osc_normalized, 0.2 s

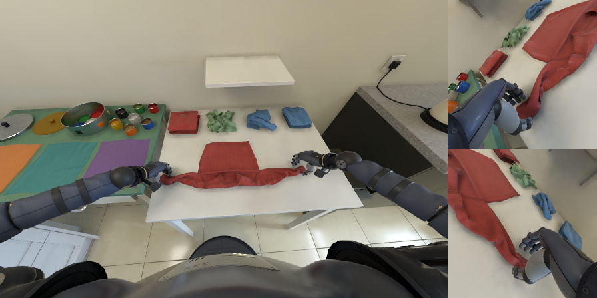R 457 -392 31, 0 0 -100, 91 42 0, 42, tips 15 18 124, 21 76 125, 4 75 125, -13 76 122, -28 79 109. L 447 247 31, 0 0 -100, -91 42 0, 42, tips 15 -18 124, 21 -76 126, 4 -76 125, -12 -76 122, -28 -79 109. Base. Camera 124 -5 663, 60 -4 -80, -7 -100 0

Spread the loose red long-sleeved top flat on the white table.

[0.000, 0.001, 0.088, 0.000, 0.000, 0.026, -0.74, 0.000, -0.106, -0.003, 0.000, 0.096, 0.004, 0.000, 0.108, 0.001, 0.000, 0.089, 0.001, 0.006, 0.070, -0.020, 0.000, -0.002, 0.090, -0.001, 0.000, -0.018, -0.70, 0.000, 0.100, -0.003, 0.000, -0.096, 0.001, 0.000, -0.087, 0.001, 0.000, -0.110, -0.003, 0.006, -0.071, -0.020, 0.000, 0.000, 0.000]
